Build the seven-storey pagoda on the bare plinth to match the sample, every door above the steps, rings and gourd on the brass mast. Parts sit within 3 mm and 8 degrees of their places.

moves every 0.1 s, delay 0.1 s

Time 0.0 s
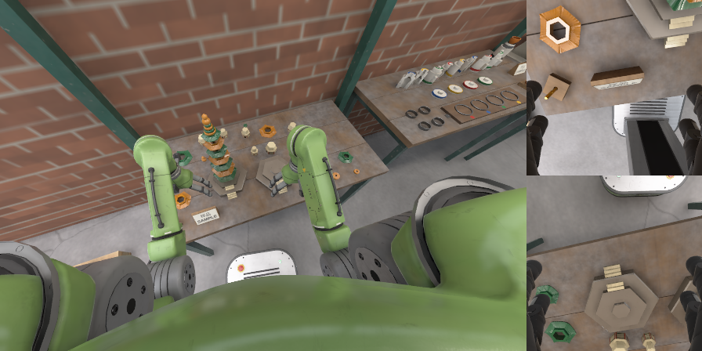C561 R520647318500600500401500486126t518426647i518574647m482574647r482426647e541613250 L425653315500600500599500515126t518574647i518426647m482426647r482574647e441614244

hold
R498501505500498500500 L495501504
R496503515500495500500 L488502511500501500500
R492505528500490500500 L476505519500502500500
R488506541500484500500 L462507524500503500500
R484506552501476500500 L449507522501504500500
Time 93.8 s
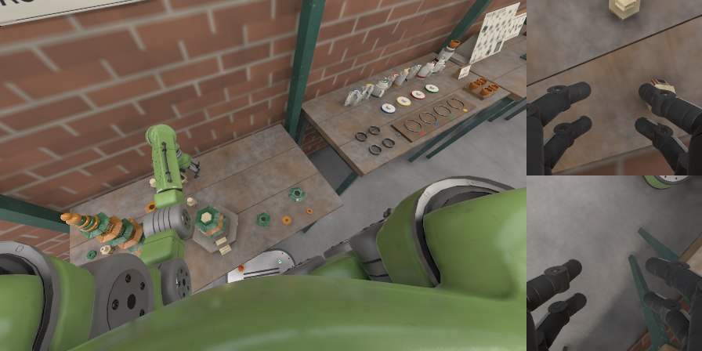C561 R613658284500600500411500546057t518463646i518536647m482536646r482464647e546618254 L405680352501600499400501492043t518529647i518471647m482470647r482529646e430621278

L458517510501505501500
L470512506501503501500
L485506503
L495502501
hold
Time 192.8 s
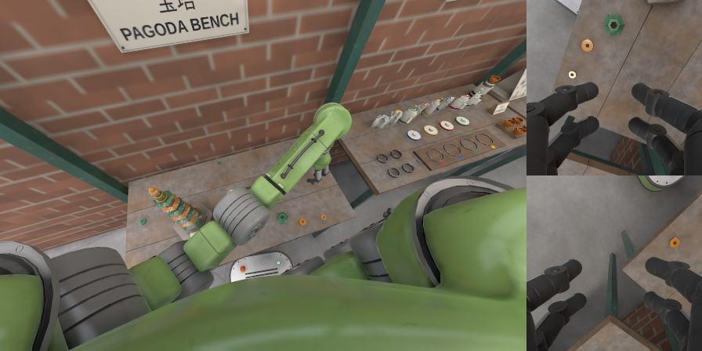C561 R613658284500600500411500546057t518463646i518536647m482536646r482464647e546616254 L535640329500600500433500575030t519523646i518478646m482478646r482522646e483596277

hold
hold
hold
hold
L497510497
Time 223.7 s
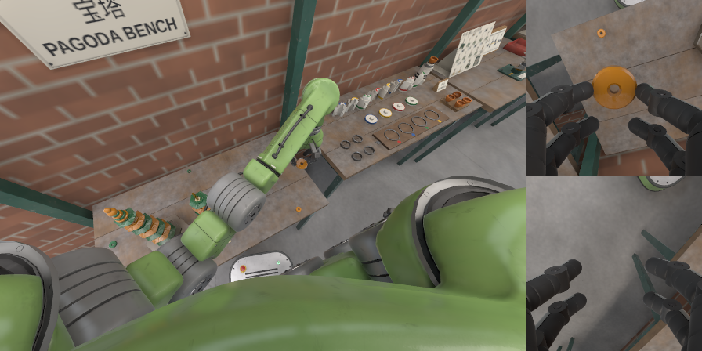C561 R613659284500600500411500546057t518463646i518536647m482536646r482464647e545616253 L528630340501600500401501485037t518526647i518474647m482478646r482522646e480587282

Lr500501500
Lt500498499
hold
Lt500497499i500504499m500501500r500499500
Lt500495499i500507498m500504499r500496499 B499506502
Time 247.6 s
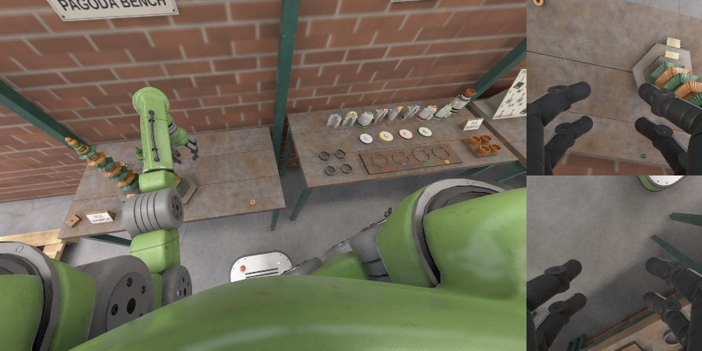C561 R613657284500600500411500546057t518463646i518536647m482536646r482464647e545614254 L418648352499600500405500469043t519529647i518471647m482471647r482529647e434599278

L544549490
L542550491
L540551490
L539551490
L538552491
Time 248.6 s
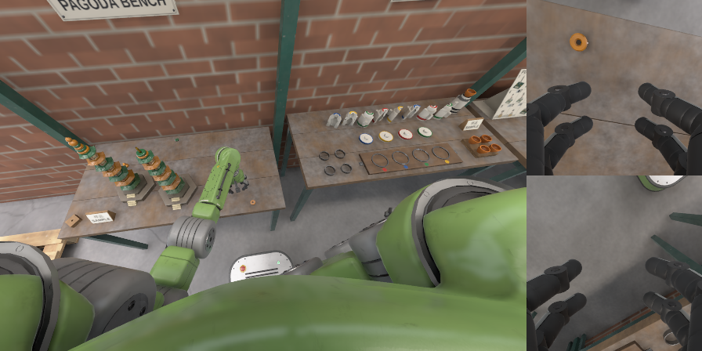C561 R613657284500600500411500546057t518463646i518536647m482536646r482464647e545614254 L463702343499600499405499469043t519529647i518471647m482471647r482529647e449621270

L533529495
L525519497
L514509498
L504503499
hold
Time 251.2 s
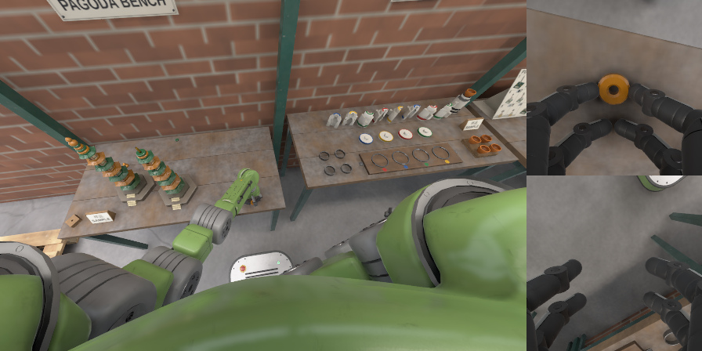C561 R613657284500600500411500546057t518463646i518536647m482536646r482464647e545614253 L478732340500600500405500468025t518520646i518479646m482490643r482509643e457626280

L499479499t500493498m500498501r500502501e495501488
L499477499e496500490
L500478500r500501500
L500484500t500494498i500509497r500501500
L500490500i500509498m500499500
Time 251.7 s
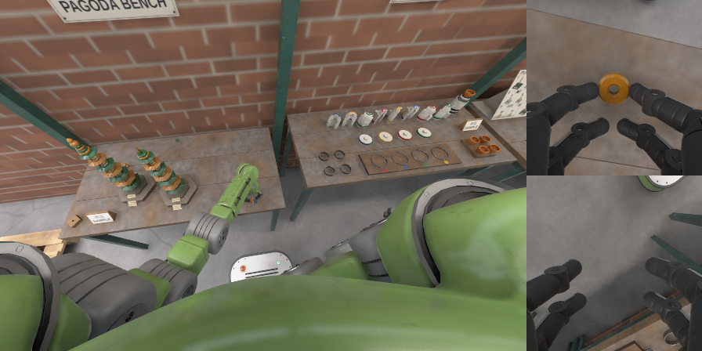C561 R613658284500600500411500546057t518463646i518536647m482536646r482464647e545614254 L478722340500600501405500468025t518520647i518479646m482488644r482511644e455627274

L500495499
L500498500
Lt500493498i500510497m500501500
hold
L498499499
L493493500
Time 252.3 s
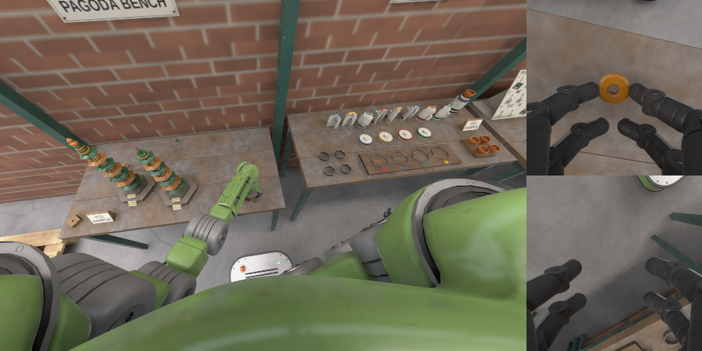C561 R613658284500600500411500546057t518463646i518536647m482536646r482464647e545614253 L478720340500600501405500468025t518520647i518479647m482488644r482511644e455627273

L485485502t500494498i500509497m500499500
L475475504m500498500r500501500
L466466505t500495498i500508497
L460459506
L457455507t500493498i500510497m500502500r500499500
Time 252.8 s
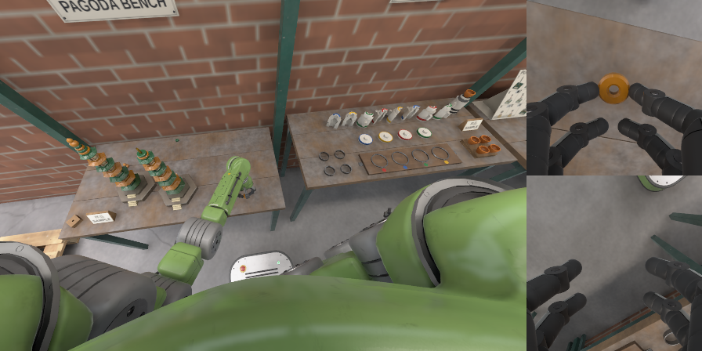C561 R613658284500600500411500546057t518463646i518536647m482536646r482464647e545614253 L468709342500600501405501468025t518520647i518479646m482487644r482512644e450625269

L456453507t500490497i499514496m500505498r500495498
L456452507t500489496i499515495m500506498r500494498
L456452508m500505498
L456451508t500490497i499514496m500501500r500499500
L456452508t500492498i499512497m500498501r500502501
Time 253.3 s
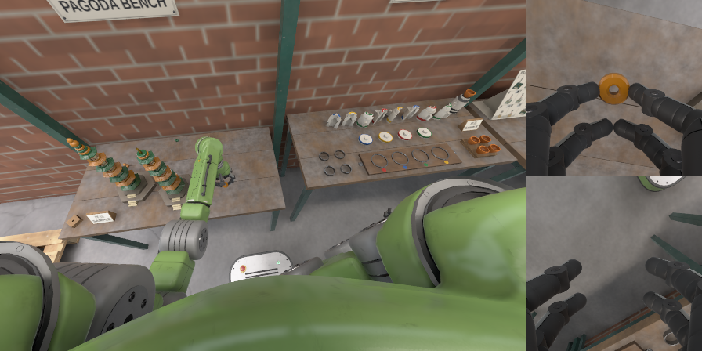C561 R613658284500600500411500546057t518463646i518536647m482536646r482464647e545614254 L445684346501600501405501468024t518519646i518479646m482492642r482507642e443618268

L455452508t500493498i499511497m500497501r500503501
L455452508t500494499i499509498m500496502r500505502
L454453508t500495499i499507498m500495502r500505502
L453454508t500496499i499506499m500495502r500505502
L453455508500501500500i499505499m500495502r500505502
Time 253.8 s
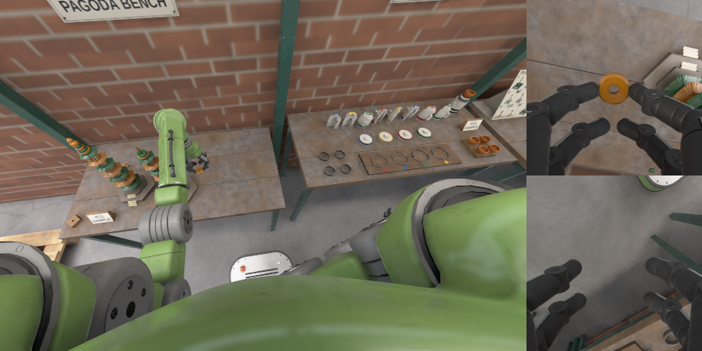C561 R613658284500600500411500546057t518463646i518536647m482536646r482464647e545614254 L421658350500600501405501468025t518520647i518479647m482488644r482512644e435607275

L451457508t500497499i499504499m500496501
L450459508i499504499m500497501r500503501
L447463509t500498499i499504499m500497500r500502500
L445469509i499503499r500502500
L445477508t500497499i499504499m500499500r500500499
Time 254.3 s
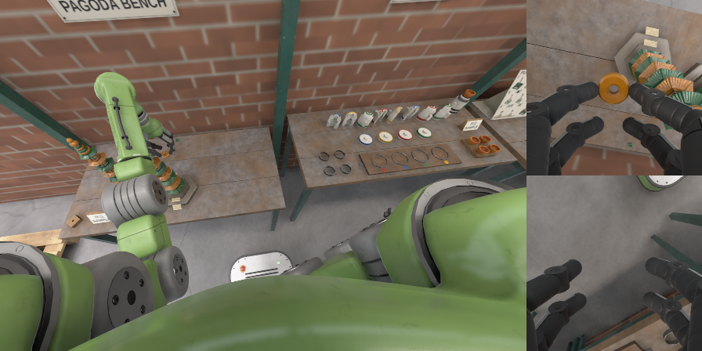C561 R613658284500600500411500546057t518463646i518536647m482536646r482464647e545614254 L394636355501600500405501469026t518520647i518478647m482482646r482517646e422591286

L448485507t500494498i499509497m500505499r500496499
L459495506t500490497i499514495m500510497r500491497
L471501504i499515495m500510497r500490497
L485503502i499513496m500506498r500494498
Lt500493498i499510497m500499500r500501500
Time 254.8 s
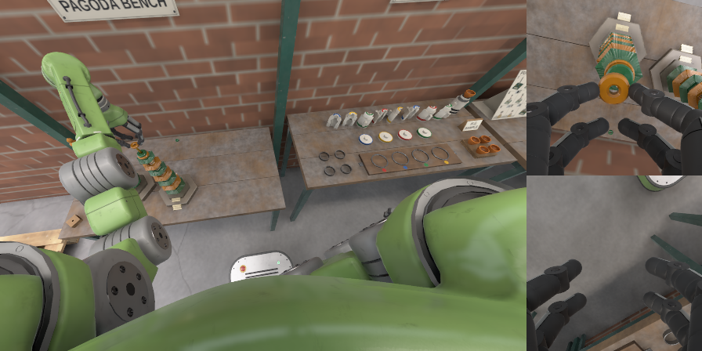C561 R613658284500600500411500546057t518463646i518536647m482536646r482464647e546614253 L370629359501600500405501469025t518519647i518479646m482489644r482510643e408582295

Lt500495499i499508498m500495502r500505502
L502500499t500496498i499506498m500494502r500506502
L501500499t500497499i499504499m500494502r500506502
L501504499i499503499m500495501
L502508499t500495499i499506499m500499501r500501501
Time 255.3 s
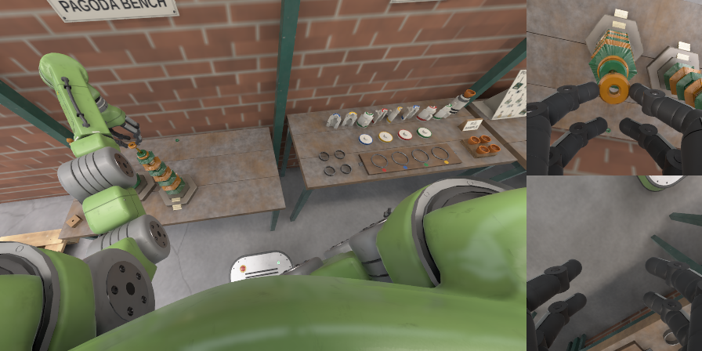C561 R613658284500600500411500546057t518463646i518536647m482536646r482464647e545614253 L369629359500600500405501469026t518520647i518479647m482485645r482514645e408582295

L502508499t500493498i499509498m500503499r500497499
L501506499t500493498i499511497m500505498r500495498
L500505499t500494498i499509497m500503499r500497499
L500505499t500495498i499507498m500499500r500501500e500507499
L500506500t500496498i499505498m500497501r500504501e500508499
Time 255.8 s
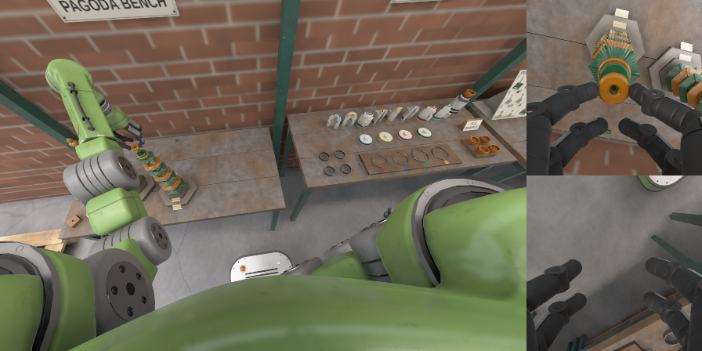C561 R613658284500600500411500546057t518463646i518536647m482536646r482464647e545614253 L369633359500600500405501469025t518520647i518479647m482487644r482512644e408585294

L500509500t500497499i498504499m500496501
L500511500t500496499i498506498m500498501r500502501
L501513499t500493498i498511497m500504499r500496499
L501512499t500491497i498514496m500507498r500493498
L500510499i498513496
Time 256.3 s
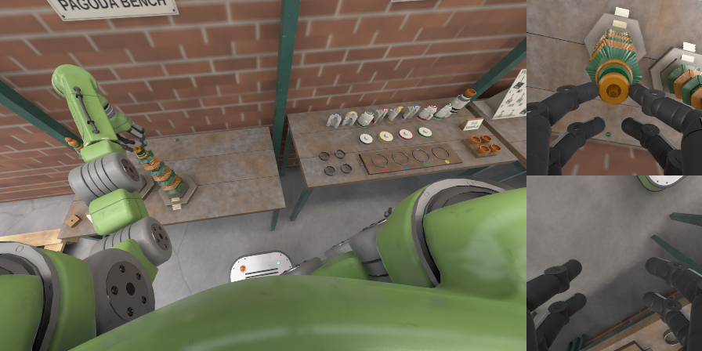C561 R613657284500600500411500546057t518463646i518536647m482536646r482464647e546614253 L369637360501600500405501469025t518520647i518479647m482485645r482515645e408588295

L500506499501499501500t500493498i498510497m500502500r500498500
Lt500494498i498508498m500497501r500503501
L501501499500500500500t500496499i498506499m500495502r500505502
Li498505499m500494501r500505501
Lt500497499i498504499m500495501r500505501
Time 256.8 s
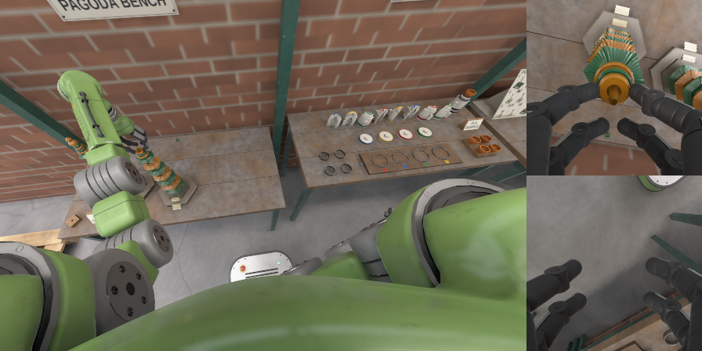C561 R613657284500600500411500546057t518463646i518536647m482536646r482464647e545614254 L369639360500600501405500468025t518520647i518479647m482487645r482512645e408590294

Rt500503500i500497500m500497500r500503500 Lt500498499i499503499m500498500r500502500
Rt500508500i500492500m500492500r500508500 L500500499t500499500i500501500m500501500r500499500
Rt500502500i500498500m500498500r500503500 Lt500501500i500499500m500502500
Rt500507499i500489498m500489498r500511498 Lt500501500i500499500m500501500r500499500
Rt500504500i500496500m500496500r500504500 L500498499t500502500i500498500m500499500r500501500
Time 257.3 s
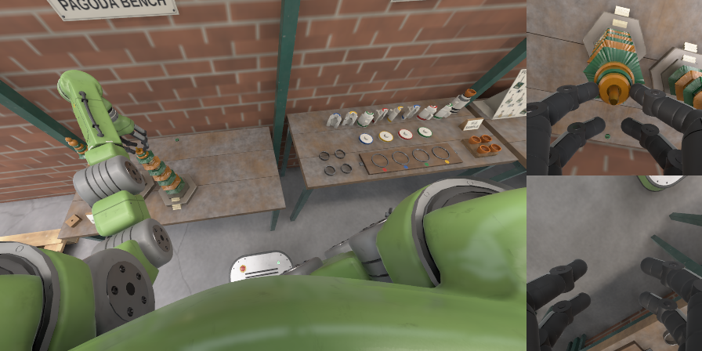C561 R613657284500600500411500546047t518468647i518532647m482532647r482469647e545614254 L369639360500600501405500468027t518521647i518478647m482484645r482515645e408589294

Rt500504500i500496500m500496500r500504500 L500489499t500502500i500497500m500498500r500503500
Rt500503500i500496500m500496500r500504500 L500479499t500505500i500495500m500492500r500508500
Rt500510497i500485496m500485496r500515496 L499471497t500507500i500494500m500489501r500512501
Rt500502500i500497500m500497500r500503500 L498470493500499500500t500505500m500490501r500511501
Rt500498501i500504501m500504501r500495501 L493477484500498500500
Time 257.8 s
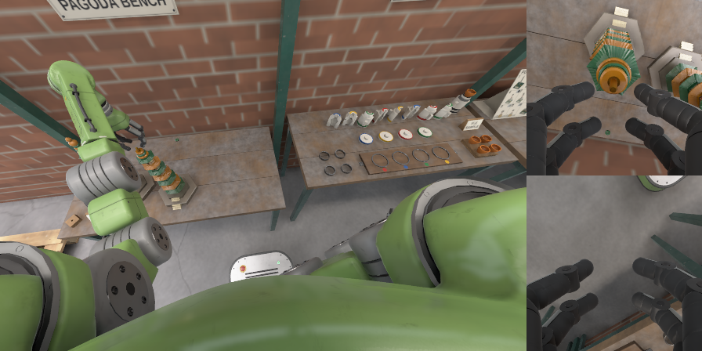C561 R613657284500600500411500546030t518476645i518522645m482522645r482479645e546614253 L369632359500600501405500468038t518527647i518473647m482478646r482521645e408585294

Rr500492502 L487487473500497500500m500497501
L481500459499496499500
L477510448499495499500m500499500
L477518442500493500500
L479522440500491500500
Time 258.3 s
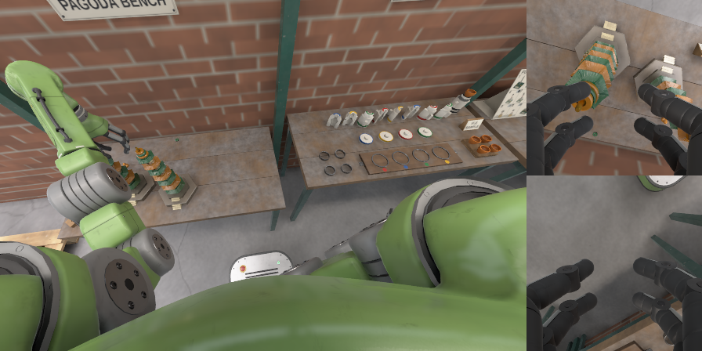C561 R613657284500600500411500546035t518474646i518525646m482525646r482475646e546614253 L361627343500600501407500462043t518529647i518471647m482472647r482528646e407585283

L481524439499490500500
L483525439499489500500
L486527439499487499500
L489527438499486499500
L492526438499485500500
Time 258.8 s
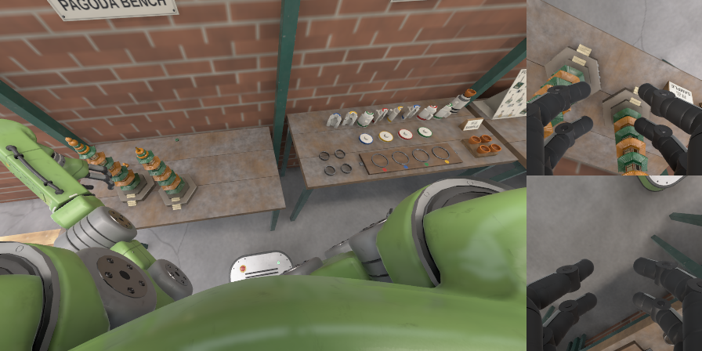C561 R613657284500600500411500546035t518474646i518525646m482525646r482475646e546614254 L351639311500600502416501445043t518529647i518471647m482472647r482528646e410596264

L495525437499484500500
L500525437499482500500
L505524437499481499500
L511522438499481499500
L516519439499482500500
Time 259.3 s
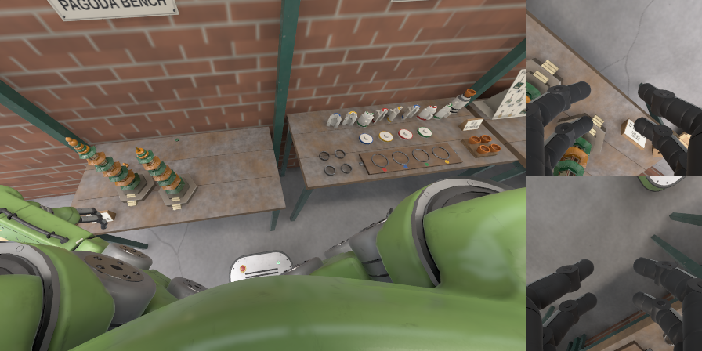C561 R613657284500600500411500546035t518474646i518525646m482525646r482475646e546614254 L350652278500600502437501422043t518529647i518471647m482472647r482528646e419605247

L523515444498483500500
L527511453498485499500
L518506473499491499500
L507503491
hold
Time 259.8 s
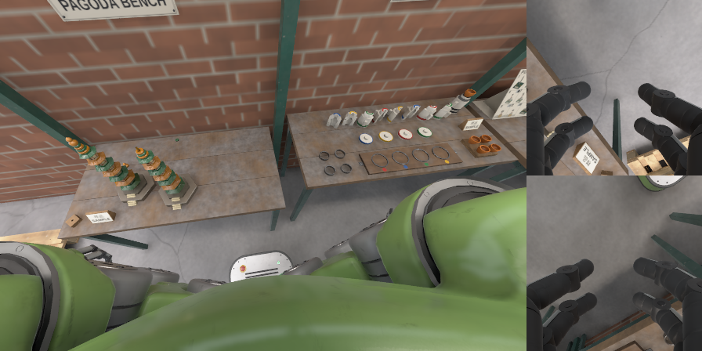C561 R613657284500600500411500546035t518474646i518525646m482525646r482475646e545614254 L360659252500600501461501408043t518529647i518471647m482472647r482528646e434610239

hold
hold
hold
Re500499500 L509500493500498500500e508506498
R501501501e500498500 L516501487500496500500e516509497
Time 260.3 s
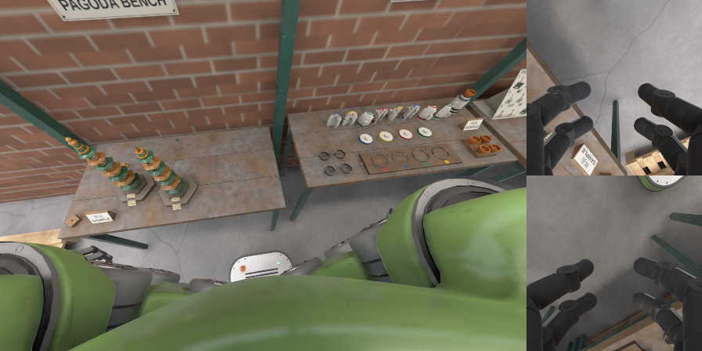C561 R613657284500600500411500546035t518474646i518525646m482525646r482475646e545614254 L360659252500600501461501408043t518529647i518471647m482472647r482528646e435610239

R504503509500497500500 L512501490500497500500
R508505519500494500500
R508509533500489500500
R504512546500484500500
R495513556500478500500
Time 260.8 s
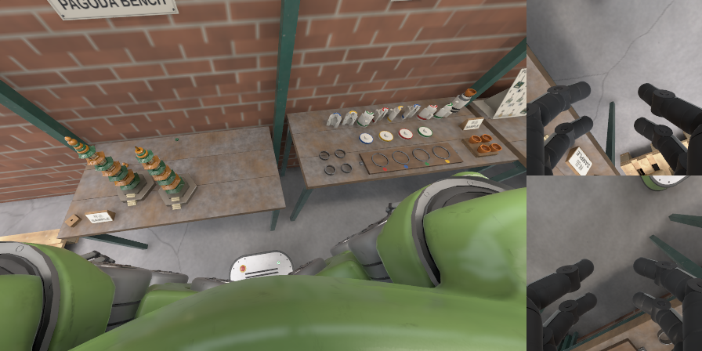C561 R616658292499600500407500538035t518474646i518525646m482525646r482475646e550613257 L364658248500600501465501406043t518529647i518471647m482472647r482528646e439611238

R485511560501474499500
R473509557502472499500
R462507552502470500500
R454505547501469500500 L500501499
R449503543501468500500
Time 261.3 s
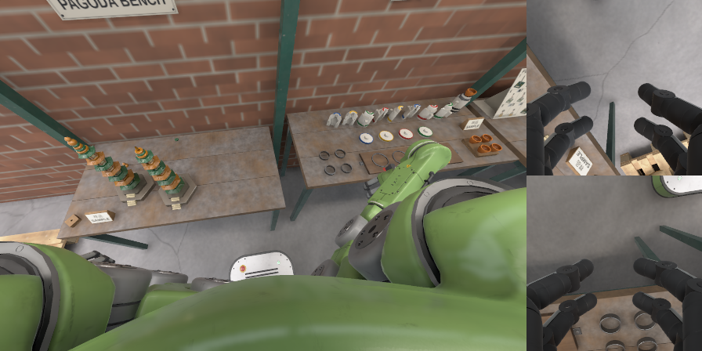C561 R606664322500600499400500491035t518474646i518525646m482526646r482475646e554615267 L364658248500600500465500406043t518529647i518471647m482472647r482528646e439611238

R446502538501468500500
R443500534501469501500
R441499531501470501500
R440498528501471501500
R439498525501472501500
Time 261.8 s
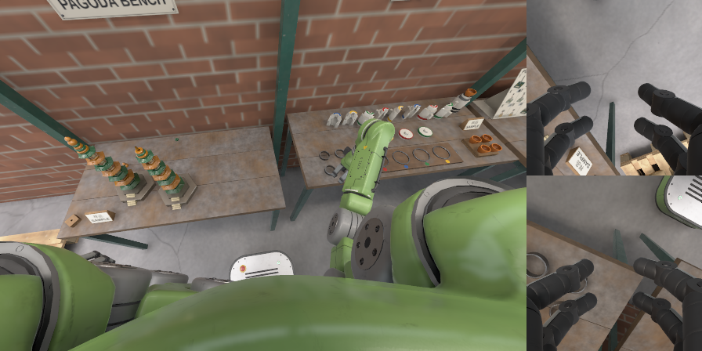C561 R577664342501600499421500439035t518474646i518525646m482526646r482475646e549615272 L365658248500600500465500406043t518529647i518471647m482472647r482528646e439611238

R438497523501473501500
R437497521501475501500
R437496520501477501500
R437496518500480501500
R437496517500482501500
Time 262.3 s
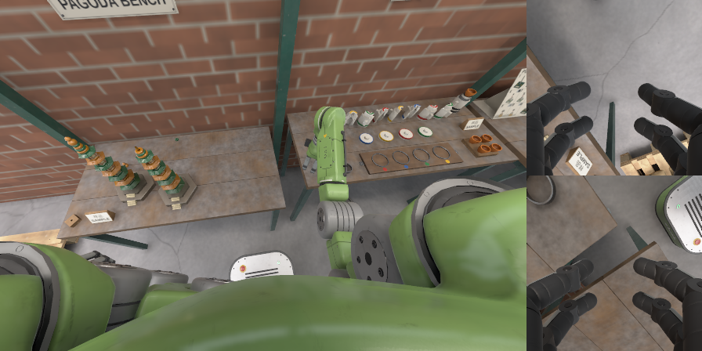C561 R544663355501600500458500409035t518474646i518525646m482526646r482475646e541613279 L365658248500600500465500406043t518529647i518471647m482472647r482528646e439611238

R440496516501484501500
R446495514501487501500
R458496510501491501500
R471498507501495501500
R485500504
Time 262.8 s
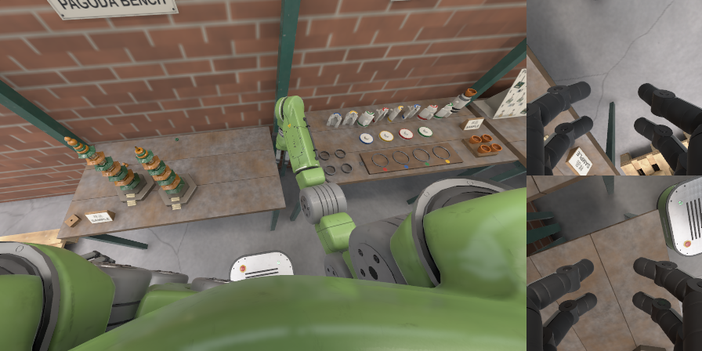C561 R515660363501600500483500401035t518474646i518525646m482526646r482475646e532610289 L365659248500600500465500406043t518529647i518471647m482472647r482528646e439611238

R495500501500499501500
hold
hold
hold
hold
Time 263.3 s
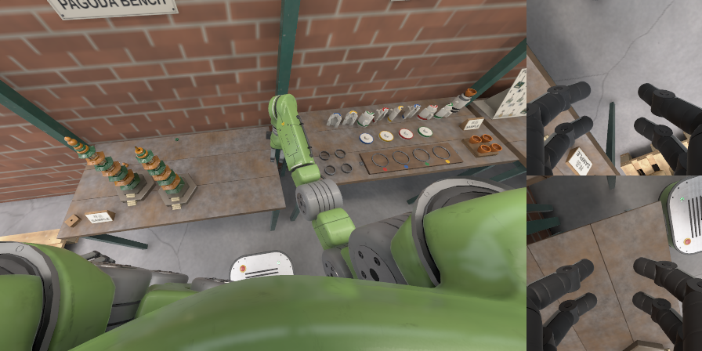C561 R510660364500600500486500401035t518474646i518525646m482526646r482475646e530610291 L365658248500600500465500406043t518529647i518471647m482472647r482528646e439611238

B501501500
B505505501
B512510503
B518516504
B524522506
B529527507
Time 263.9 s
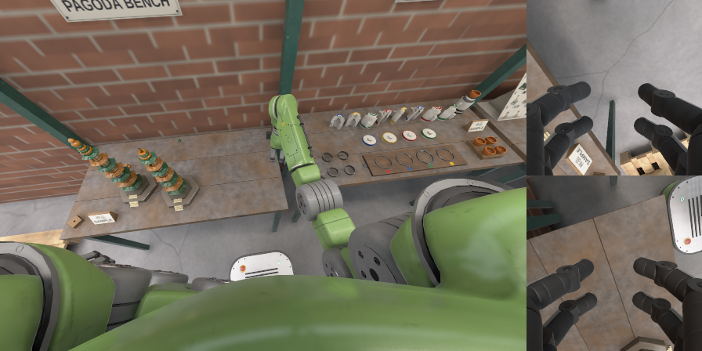C561 R510660365500600500486500401035t518474646i518525646m482526646r482475646e529610292 L364658248500600501465501406043t518529647i518471647m482472647r482528646e438611239

B534531508
B538535509
B542539511
B546542511
B549544512
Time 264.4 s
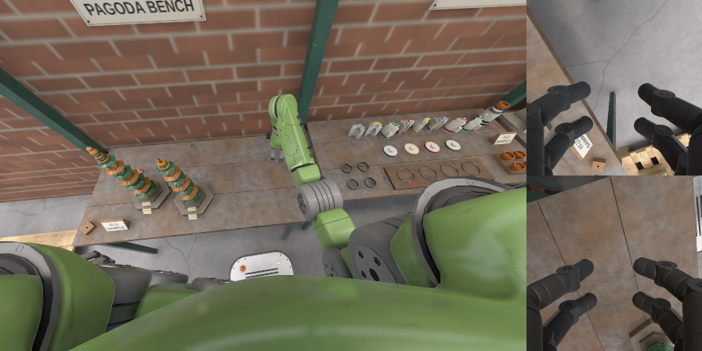C561 R510660364500600500486500401035t518474646i518525646m482526646r482475646e530610291 L364658248500600501465500406043t518529647i518471647m482472647r482528646e439611238

B551546512
B552548513
B552549513
B552549513
B552548513
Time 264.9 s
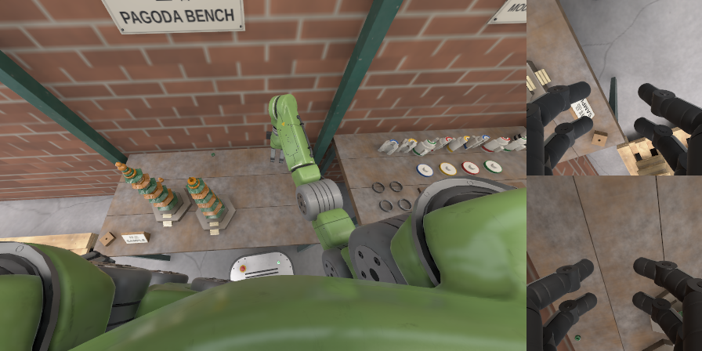C561 R510660364500600500486500401035t518474646i518525646m482526646r482475646e530610291 L365658248500600500465500406043t518529647i518471647m482472647r482528646e439611238

B551547513
B549545512
B546542511
B542539510
B538535509
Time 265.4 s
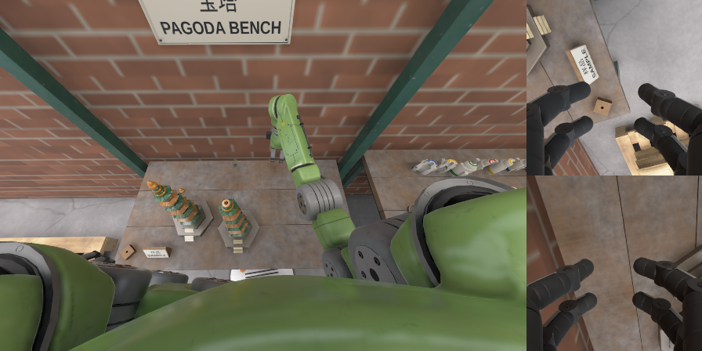C561 R511660364500600500486500401035t518474646i518525646m482526646r482475646e531610290 L365659248500600500465500406043t518529647i518471647m482472647r482528646e440611237

B534531508
B529526507
B524521506
B518516505
B512511503
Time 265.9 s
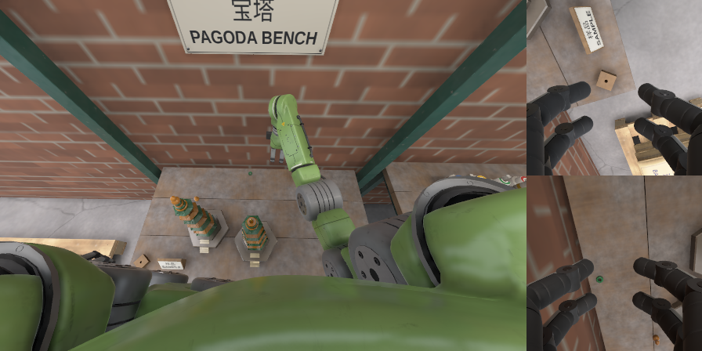C561 R511660364500600500486500401035t518474646i518525646m482526646r482475646e531610290 L365659248500600500465500406043t518529647i518471647m482472647r482528646e440611237

B506506501
hold
hold
hold
hold
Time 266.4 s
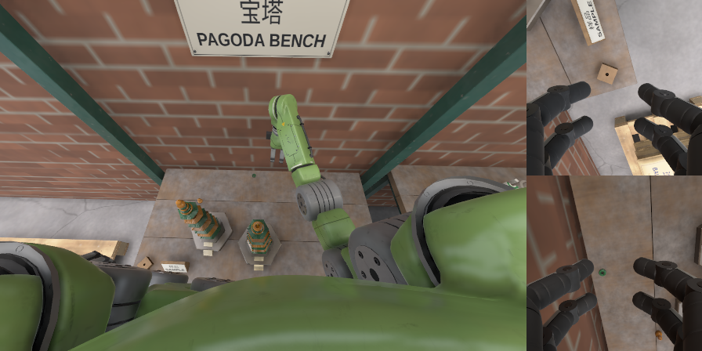C561 R510660364500600500486500401035t518474646i518525646m482526646r482475646e530610291 L365658248500600500465500406043t518529647i518471647m482472647r482528646e439611238

hold
hold
hold
hold
R501501499 L501501499
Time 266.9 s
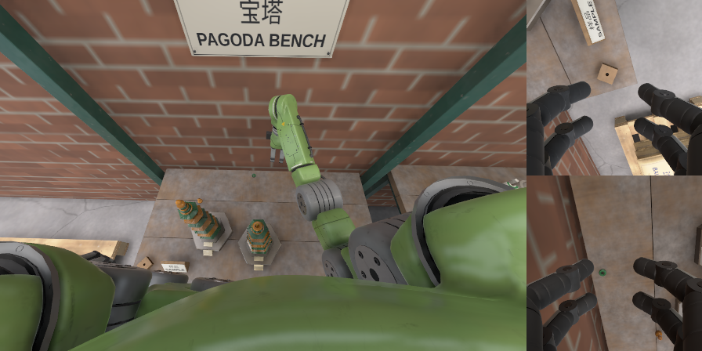C561 R510660364500600500486500401035t518474646i518525646m482526646r482475646e530610291 L365659248500600500465500406043t518529647i518471647m482472647r482528646e439611238

R500504499e500504500 L500504499e500504500
R500509500e500509500 L500509500e500509500
R500514500e500514500 L500514500e500514500
R501519499e500518500 L500519499e500518500
R501524499e500522499 L500523499e500522500
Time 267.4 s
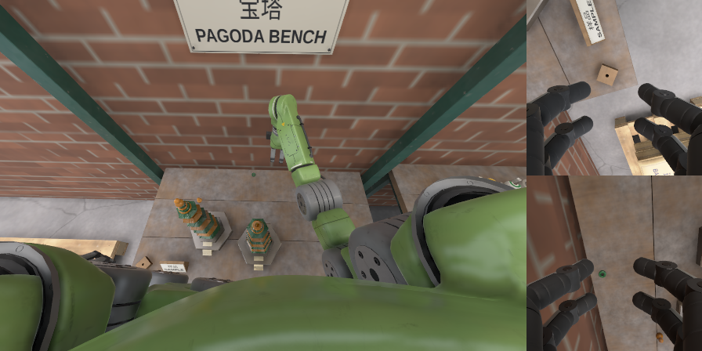C561 R510660364500600500486500401035t518474646i518525646m482526646r482475646e530610291 L365659248500600500465500406043t518529647i518471647m482472647r482528646e439612238

R500527499e500525500 L501527499e501525500
R500526500e500524500 L501526500e501524500
R500523500e500522500 L500523500e500522500
R501521499e500521500 L500521499e500521500
R501521499e500521500 L501521499e500521500
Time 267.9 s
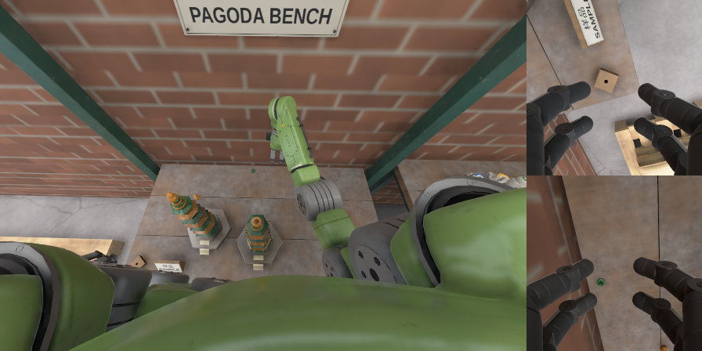C561 R510662364500600500486500401035t518474646i518525646m482526646r482475646e530611291 L365660248500600500465500406043t518529647i518471647m482472647r482528646e439612238

R501520499e500521500 L501520499e500521500
R500520500e500521500 L500521499e500521500
R500521500e500521500 L500522499e500521500
R500521499e500521500 L500521500e500521500
R500521499e500521500 L500520500e500521500
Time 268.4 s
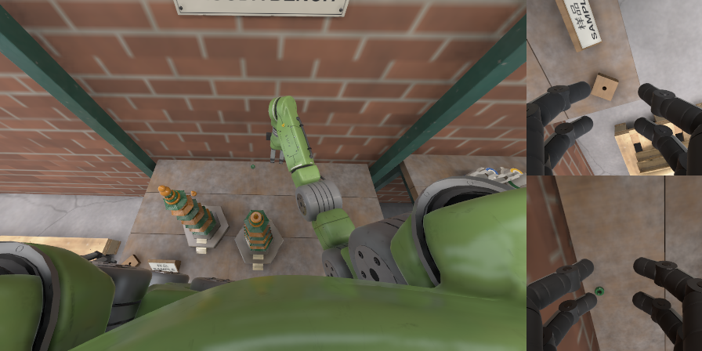C561 R510662364500600500486500401035t518474646i518525646m482526646r482475646e530611291 L365660248500600500465500406043t518529647i518471647m482472647r482528646e439612238

R500521500e500521500 L500521499e500521500
R501521500e500521500 L501521499e500520500
R501521499e500521500 L501521500e500520500
R500520499e500520500 L500520500e500520500
R500519499e500519500 L500520499e500520500
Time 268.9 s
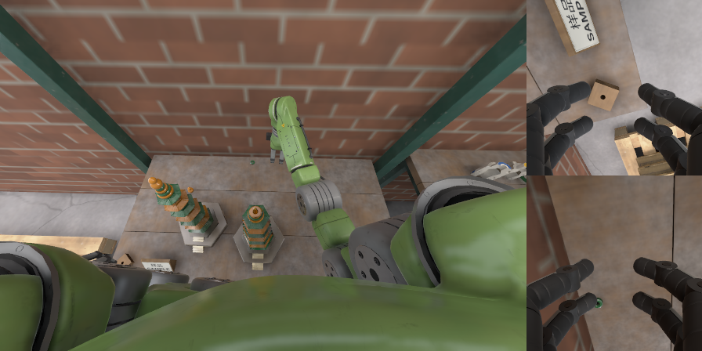C561 R510662364500600500486500401035t518474646i518525646m482526646r482475646e530611291 L365660248500600500465500406043t518529647i518471647m482472647r482528646e439612238

R500519500e500519500 L500520499e500520500
R501520500e500520500 L501520499e500520500
R501519499e500519500 L501518500e500519500
R500514499e500516500 L500514500e500516500
R500508500e499512501 L500509499e499511501
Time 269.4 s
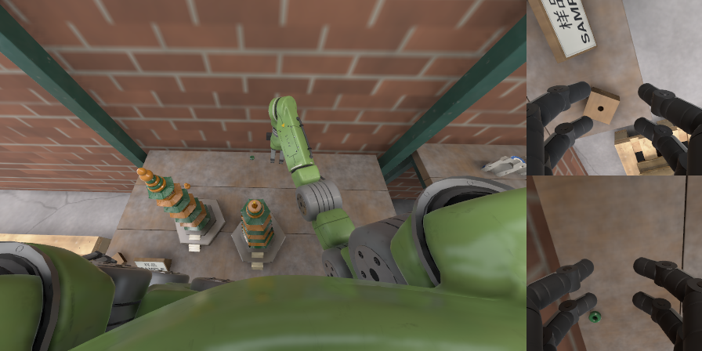C561 R510662364500600500486500401035t518474646i518525646m482526646r482475646e530611291 L365660248500600500465500406043t518529647i518471647m482472647r482528646e439612238

R500503500e500506501
hold
hold
hold
hold
R491502504500497500500
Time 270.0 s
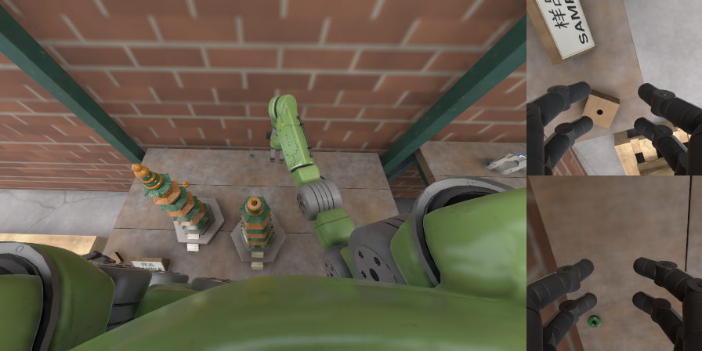C561 R510661364500600500486500401035t518474646i518525646m482526646r482475646e530611291 L365659248500600500465500406043t518529647i518471647m482472647r482528646e439612238

R479503509500493500500
R463503515500485500500
R452503518501477500500
R445502519501472501500
R445503518501472501500
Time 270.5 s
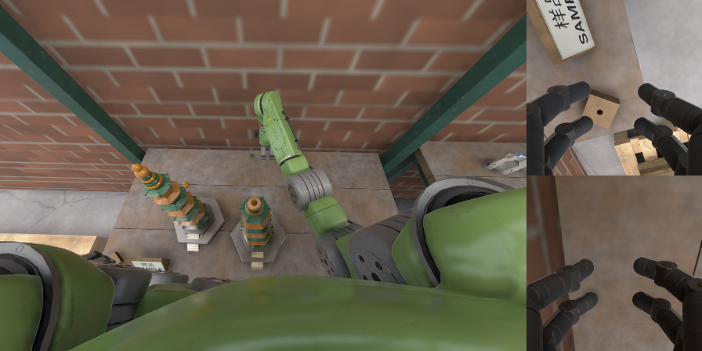C561 R496662370501600499507499400036t518474646i518526646m482526646r482475646e523607299 L365659248500600500465500406043t518529647i518471647m482472647r482528646e439612238

R455505514501479501500
R469506508501487501500
R484504503501494501500
hold
hold
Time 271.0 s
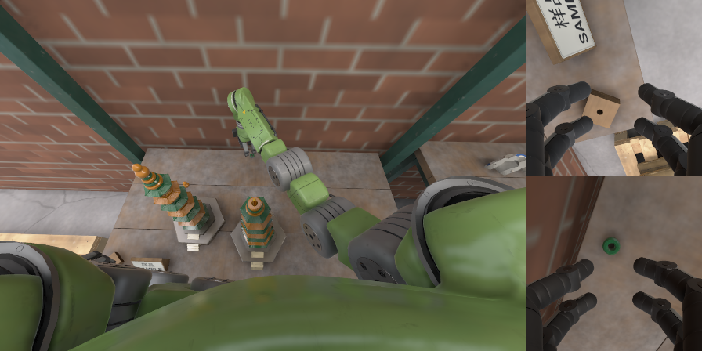C561 R476664376501600499539499408036t518474646i518526646m482526646r482474646e511600309 L365659248500600500465500406043t518529647i518471647m482472647r482528646e440612238

R501500500
R501502500
R503511499
R504521497
R502529499
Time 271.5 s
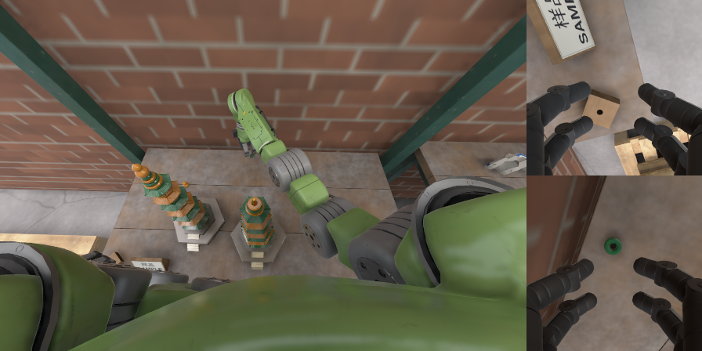C561 R476666377500600500539500408036t518474646i518526646m482526646r482474646e511602309 L365659248500600500465500406043t518529647i518471647m482472647r482528646e439612238

R499533502501499501500t500502500i500498500m500498500r500502500
R498529502t500508500i500493500m500493500r500508500
R500520501t500501500i500499500m500499500r500501500
R500510500t500504499i500493499m500493499r500507499
Rt500504500i500497500m500497500r500503500
